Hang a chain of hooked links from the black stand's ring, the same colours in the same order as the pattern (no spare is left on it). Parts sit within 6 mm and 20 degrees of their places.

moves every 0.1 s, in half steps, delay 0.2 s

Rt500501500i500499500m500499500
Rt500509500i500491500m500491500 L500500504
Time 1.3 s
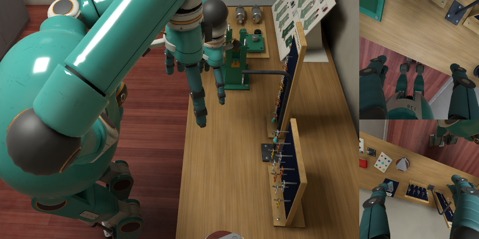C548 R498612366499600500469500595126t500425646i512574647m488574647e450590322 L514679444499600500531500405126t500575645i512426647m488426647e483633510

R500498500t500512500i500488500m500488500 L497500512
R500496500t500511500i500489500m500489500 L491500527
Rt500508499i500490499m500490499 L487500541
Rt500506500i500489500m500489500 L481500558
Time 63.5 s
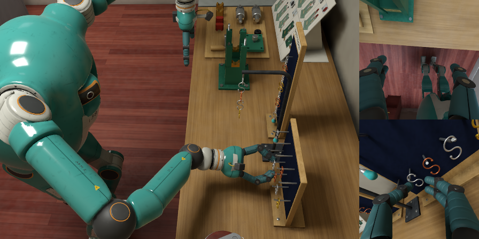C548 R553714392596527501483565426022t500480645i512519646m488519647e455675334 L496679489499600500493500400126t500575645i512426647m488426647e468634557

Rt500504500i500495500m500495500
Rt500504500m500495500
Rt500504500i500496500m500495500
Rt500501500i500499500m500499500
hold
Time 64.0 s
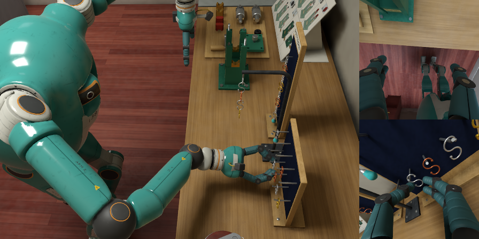C548 R553714392596526501483565426014t500483645i512515647m488514647e455675334 L496679489499600500493500400126t500575645i512426647m488426647e468634557

Rt500499500
Rt500501500i500498500m500499500
hold
hold
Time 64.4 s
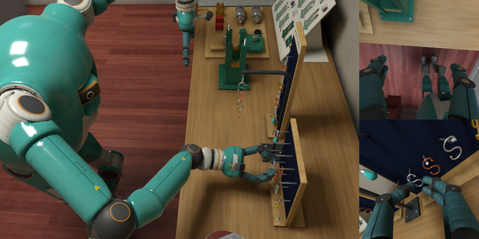C548 R553714392596526501483565426014t500483646i512515647m488513647e455675334 L496679489499600500493500400126t500575645i512426647m488426647e468634557

R500494500i500498499
R498490500
R486490502t500502499
R471494503
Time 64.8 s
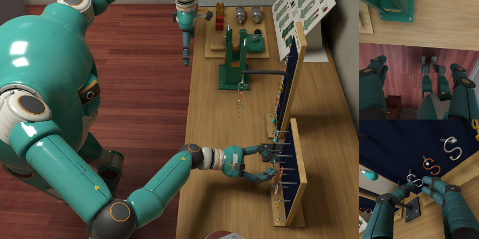C548 R552713392596526500482565426013t500483646i512514647m488513647e455674333 L496679489499600500493500400126t500575645i512426647m488426647e468634557

R459494503
R453494505500498500500t500501500
R459492507500488500500
R469490510498476500500e479472469
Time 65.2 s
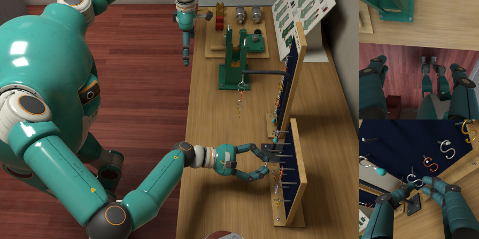C548 R543711393596527502484565426013t500484645i512515647m488513647e452674330 L496679489499600500493500400126t500575645i512426647m488426647e468634557

R481490512498470500500
R486488513500468500500
R490488513500468500500
R491490511500466500500
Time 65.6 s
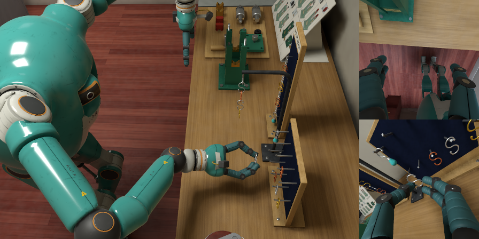C548 R539709396594526520498565424013t500483646i512515647m488513647e448668324 L496679489499600500493500400126t500575645i512426647m488426647e469634557

R493490511500466500500
R495490511498466500500
R495490511498464500500
R495490511500464500500
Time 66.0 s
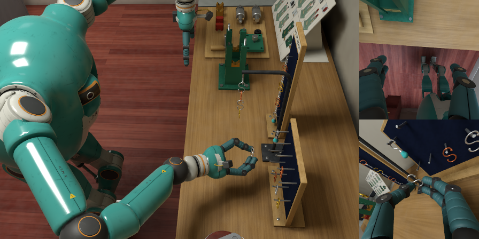C548 R537707399586526543517564426013t500483646i512515647m488513647e443663320 L496679489499600500493500400126t500575645i512426647m488426647e469634557

R495490511500464500500
R494490513500462500500
R494490513500462500500
R494490513498462500500
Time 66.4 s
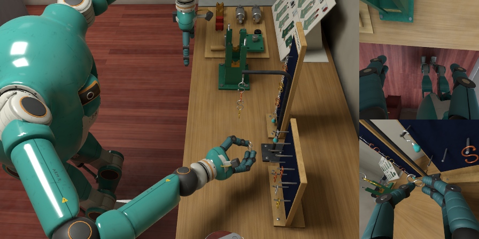C548 R536704402571526565537564433013t500484646i512515647m488513647e440666318 L496679489499600500493500400126t500575645i512426647m488426647e469634557

R496490514498462500500
R496490514500462500500
R494490513500462500500
R496488516500462500500
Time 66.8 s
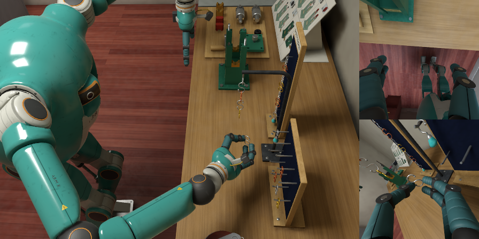C548 R535702405551527582555564446013t500484646i512515647m488513647e441673321 L496679489499600500493500400126t500575645i512426647m488426647e469634557

R496488516500462500500
R496488516500462500500
R496488516498464500500
R496488518498466500500
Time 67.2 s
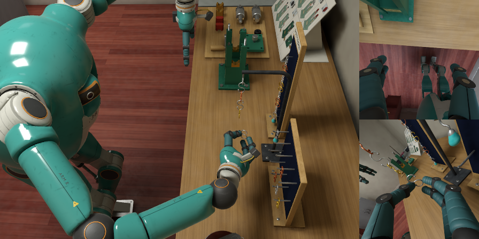C548 R533700408526526593568563463013t500484646i512515647m488513647e449676328 L496679489499600500493500400126t500575645i512426647m488426647e469634557

R496490516500470500500
R497492512500476500500
R497496508498484500500
R500498504498490500500
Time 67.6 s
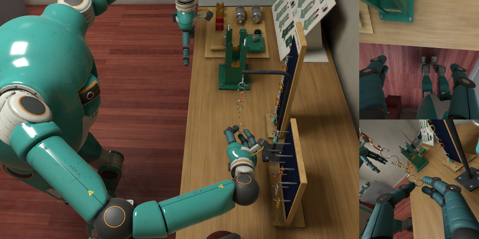C548 R532697412503527596575563480013t500484646i512515647m488513647e458675336 L496679490499600500493500400126t500575645i512426647m488426647e469634557

R500500502500494500500
R500500500
hold
hold
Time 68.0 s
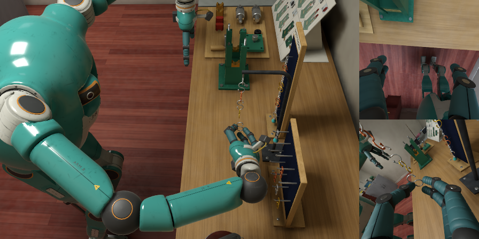C548 R532697412500527596576563483013t500484646i512515647m488513647e460674338 L496679489499600500493500400126t500575645i512426647m488426647e469634557

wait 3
R493498507
R486498515500498500500
R484498520e496496496
R483500524e496496496
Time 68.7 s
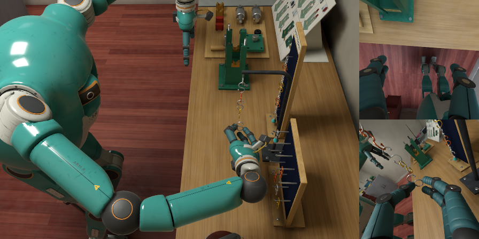C548 R530697414499527596576563483013t500484646i512515647m488513647e459674337 L496679489499600500493500400126t500575645i512426647m488426647e469634557

R487498527e498500498
R493502525e504504502
R502498520
R509498513
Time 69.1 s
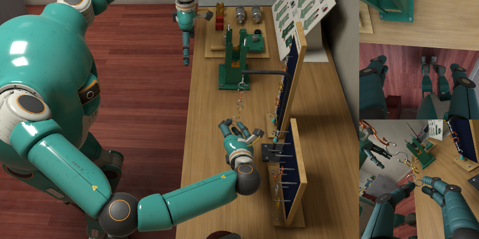C548 R528697419499527596576563483013t500484646i512515647m488513647e459674337 L496679489499600500493500400126t500575645i512426647m488426647e468634557

R511498505
R510500499
R510500497
R510502499
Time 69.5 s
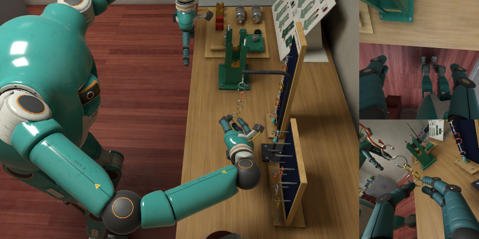C548 R529697421499527596576563483013t500484646i512515647m488513647e460674339 L496679489499600500493500400126t500575645i512426647m488426647e468634557

R510506499
R508510499
R504510498
R502510500
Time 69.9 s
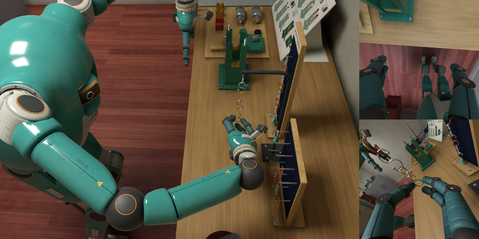C548 R532697420499527596576563483013t500484646i512515647m488513647e462674341 L496679490499600500493500400126t500575645i512426647m488426647e468634557

R500510500
hold
R500502500
hold
